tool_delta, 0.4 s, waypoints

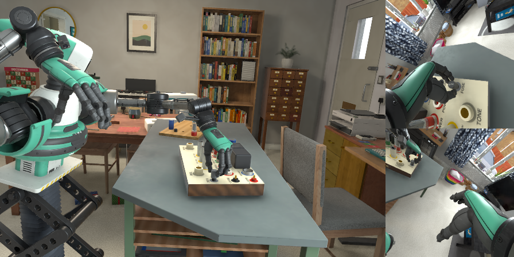R -241 147 620, 1 100 0, 99 -1 -15, 96, tips 15 -12 123, 21 106 124, 4 106 125, -13 107 122, -28 104 102. L 90 351 863, -1 100 0, -69 -1 73, 24, tips 15 -27 124, 24 -66 125, 7 -66 125, -10 -40 61, -22 -40 55. Base. Camera 433, 1 24 97, 100 -5 0

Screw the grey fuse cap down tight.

R499500500 L502499500500501395501t500500500m500500500r500500503l501500503 B500500500
